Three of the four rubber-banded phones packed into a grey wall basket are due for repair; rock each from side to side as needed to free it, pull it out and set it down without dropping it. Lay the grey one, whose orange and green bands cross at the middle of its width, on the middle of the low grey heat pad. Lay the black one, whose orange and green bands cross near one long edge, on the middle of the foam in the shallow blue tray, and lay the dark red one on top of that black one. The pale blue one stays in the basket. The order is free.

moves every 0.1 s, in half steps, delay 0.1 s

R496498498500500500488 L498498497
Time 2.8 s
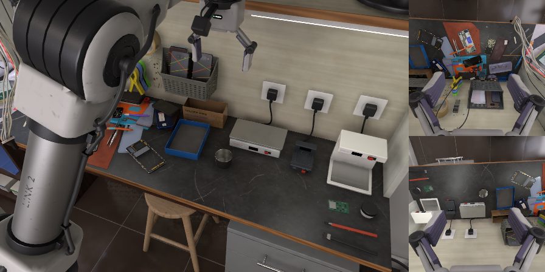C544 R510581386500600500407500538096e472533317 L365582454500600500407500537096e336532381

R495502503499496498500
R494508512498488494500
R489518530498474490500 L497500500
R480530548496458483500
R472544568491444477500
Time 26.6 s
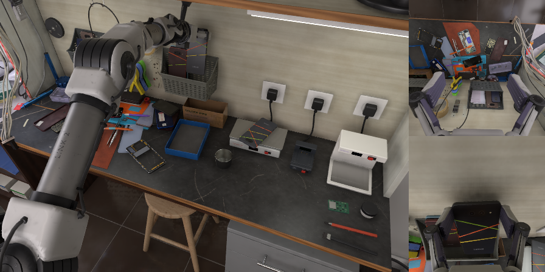C544 R494617495535546582593497462074e453574376 L365582455500600500407500537096e336532381

hold
R495500486499504506500
R494504477499510513500
R490512461499520527500
R487522446499532540500
R484536431498542553500
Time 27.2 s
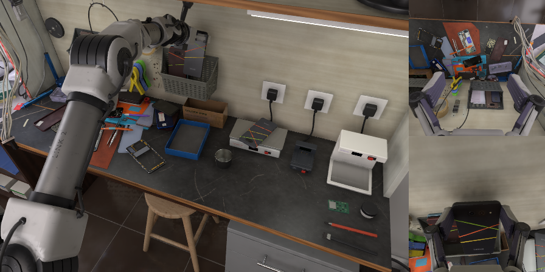C544 R493618492536549579590505456074e452571374 L365582455500600500407500537096e335532381

R479550424495548559500
R479562424497552563500
R477570426499556562500
R478576427500558559500
R478576430500560559500
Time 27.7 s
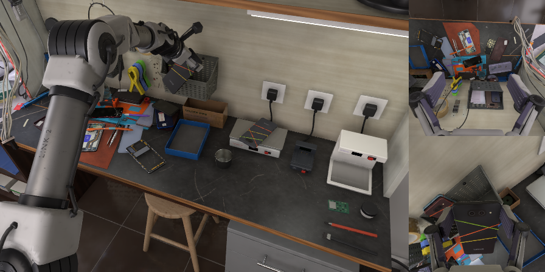C544 R489631474536568564552542426074e448562370 L365582454500600500407500537096e336532381

R479578432498562557500
R479576432499564554500
R479576434498568553500
R481574438497568548500
R483574444496570544500
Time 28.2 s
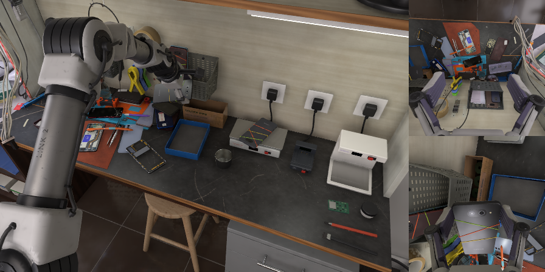C544 R484651458529584546483552416074e447562370 L365582454500600500407500537096e336532381

R484574445495570542500
R484572453496572539500
R486572456496574539500
R489572464496574537500
R492572471495574535500
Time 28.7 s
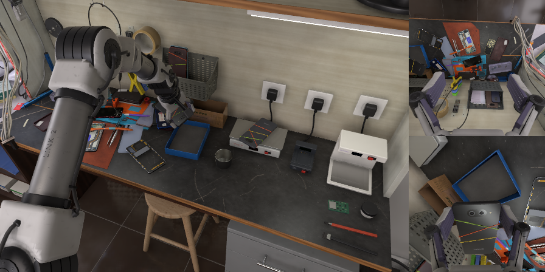C544 R480670446520594527422532446074e449568373 L365582454500600500407500537096e336532381

R492572481496574532500
R495572489496574529500
R497564495497568524500
R497552500499558520500
R497536502502540513500
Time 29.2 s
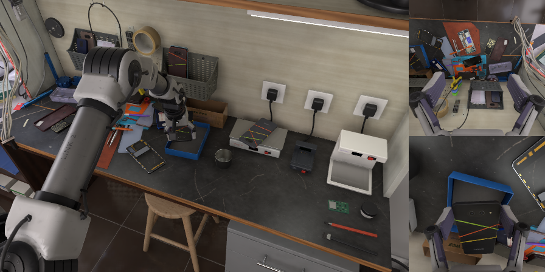C544 R478689442507599513400506506074e456581379 L365582455500600500407500537096e335532381

R498522501503526508500
R499508498502512503500
R499500498
hold
hold
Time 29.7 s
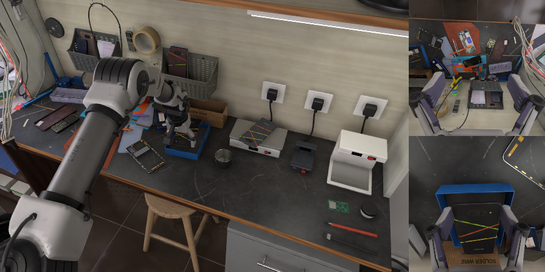C544 R478695442503599513404499527074e458587380 L365582454500600500407500537096e335532381

hold
hold
R501496502
hold
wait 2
R499504496
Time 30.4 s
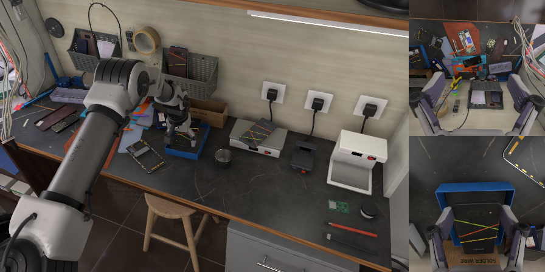C544 R478694443503599513404499527074e458587380 L365582454500600500407500537096e336532381

R501512494503502500500
R503526493
R501534494
R499532496502500499500
R499524498
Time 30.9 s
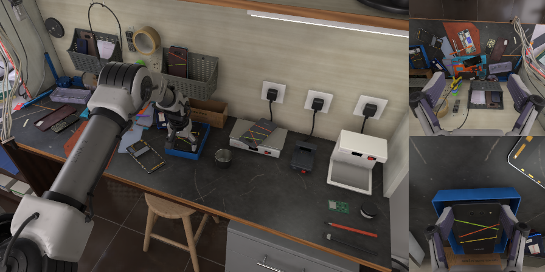C544 R479700442503599513404499527074e459590381 L365582454500600500407500537096e336532381

R499514498
R499506498
hold
hold
hold
R500500497501500502514
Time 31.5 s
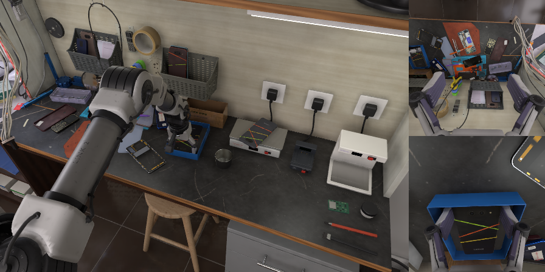C544 R479703442504599513404500527074e459593382 L365582454500600500407500537096e336532381

R500498497501500502510
hold
hold
hold
hold
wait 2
